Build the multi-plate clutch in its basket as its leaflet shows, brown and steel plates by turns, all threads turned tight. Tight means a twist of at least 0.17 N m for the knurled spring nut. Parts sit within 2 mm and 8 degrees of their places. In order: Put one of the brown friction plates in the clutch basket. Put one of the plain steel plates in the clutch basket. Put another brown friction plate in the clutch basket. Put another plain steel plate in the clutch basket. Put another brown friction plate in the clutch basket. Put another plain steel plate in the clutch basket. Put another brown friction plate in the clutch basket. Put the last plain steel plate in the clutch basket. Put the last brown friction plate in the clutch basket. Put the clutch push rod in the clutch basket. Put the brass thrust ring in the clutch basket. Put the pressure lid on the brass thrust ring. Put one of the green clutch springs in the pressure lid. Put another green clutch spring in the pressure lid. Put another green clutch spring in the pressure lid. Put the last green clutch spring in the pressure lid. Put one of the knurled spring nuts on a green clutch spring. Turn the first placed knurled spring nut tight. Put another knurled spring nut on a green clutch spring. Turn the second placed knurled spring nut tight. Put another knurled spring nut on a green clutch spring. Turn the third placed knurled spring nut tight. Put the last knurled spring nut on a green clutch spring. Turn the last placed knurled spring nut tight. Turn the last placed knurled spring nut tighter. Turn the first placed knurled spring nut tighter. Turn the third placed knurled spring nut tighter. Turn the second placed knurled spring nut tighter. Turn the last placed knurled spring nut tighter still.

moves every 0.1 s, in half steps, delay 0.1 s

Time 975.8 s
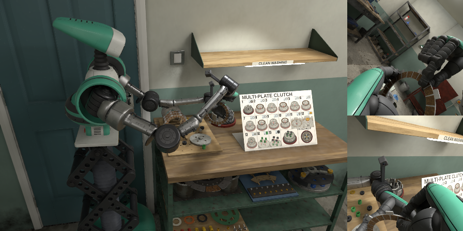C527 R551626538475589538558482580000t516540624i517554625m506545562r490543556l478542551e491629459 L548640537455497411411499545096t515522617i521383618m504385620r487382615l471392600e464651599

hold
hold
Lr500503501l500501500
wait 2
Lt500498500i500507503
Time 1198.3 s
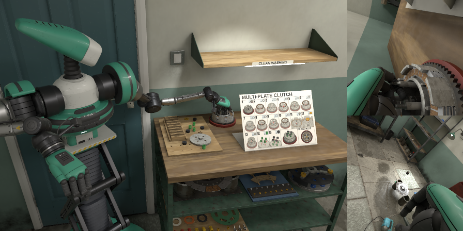C527 R433630388511599492579486440004t515532625i516561626m507543574r490540566l479539559e323594406 L576684631504585552400508495006t517468607i518440608m506456567r490459560l479459554e467651592

Lt500501500i500499500
Lt500502500
Lt500504501i499495500m500500501r500500501l500500501
Lt500502500m500501504r500501503l500500502
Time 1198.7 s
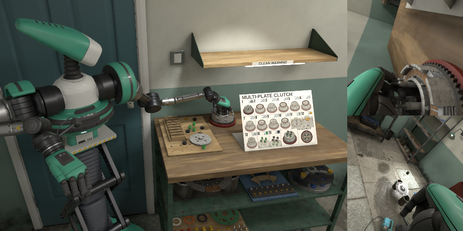C527 R433630388511599492579486440004t515532625i516561626m507543574r490540566l479539559e323594406 L576684631504585552400508495008t517470606i518439608m506456567r490459560l479459554e467651592

Lm500501505r500501505
Lm500500505l500500502
hold
Lr500500502l500500502
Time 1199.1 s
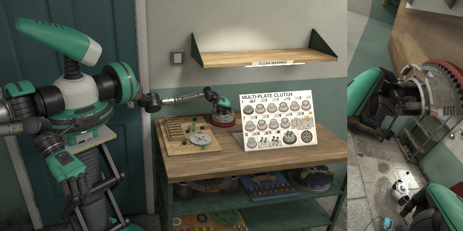C527 R433630388511599492579486440004t515532625i516561626m507543574r490540566l479539559e323594406 L576684631504585552400508495011t517472606i517435608m506457573r490460565l478459557e467651592

Lm500500501
hold
Ll500501501
L500498500t500502500i500498499
L500488500t499508501i499492499
L500472500l501501501
L500450500t499505500e501486514
